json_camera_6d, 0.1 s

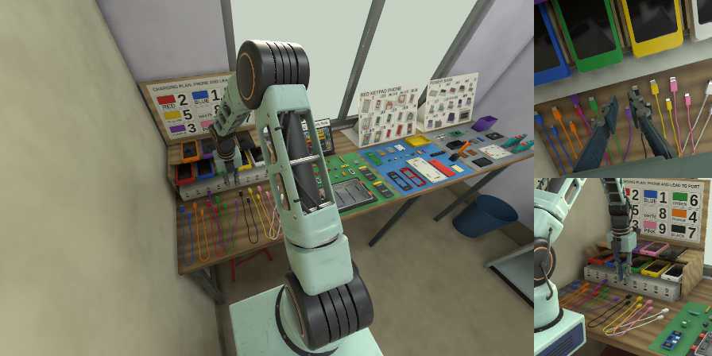R -151 22 837, -3 62 78, 94 -24 22, 22. Base. Camera 709, 0 -68 -74
{"arm": {"position": [-0.151, 0.022, 0.837], "rotation": [-0.327, -0.747, 0.579, 0.945, -0.241, 0.223], "gripper": 0.022}, "base": [0.000, 0.000, 0.000]}

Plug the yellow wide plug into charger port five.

{"arm": {"position": [-0.106, 0.020, 0.848], "rotation": [-0.334, -0.744, 0.579, 0.942, -0.251, 0.221], "gripper": 0.022}, "base": [0.000, 0.000, 0.000]}
